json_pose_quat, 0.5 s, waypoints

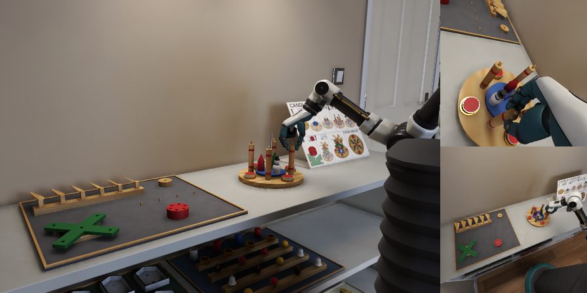R 530 -308 948, -2 3 -100, 91 42 -1, 13, tips 14 34 124, 24 62 125, 6 61 125, -10 40 65, -21 39 58. Base. Camera 33 871 1205, 56 -81 -20, -82 -57 0
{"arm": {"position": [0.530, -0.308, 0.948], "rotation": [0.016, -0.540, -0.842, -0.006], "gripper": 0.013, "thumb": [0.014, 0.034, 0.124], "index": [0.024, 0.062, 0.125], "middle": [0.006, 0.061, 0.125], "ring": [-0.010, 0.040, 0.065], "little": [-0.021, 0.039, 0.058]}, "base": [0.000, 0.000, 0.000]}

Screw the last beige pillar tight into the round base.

{"arm": {"position": [0.530, -0.307, 0.948], "rotation": [0.015, -0.898, -0.440, 0.003], "gripper": 0.000, "thumb": [0.017, 0.041, 0.122], "index": [0.023, 0.057, 0.124], "middle": [0.006, 0.057, 0.123], "ring": [-0.009, 0.040, 0.059], "little": [-0.021, 0.039, 0.054]}, "base": [-0.001, 0.000, -0.001]}
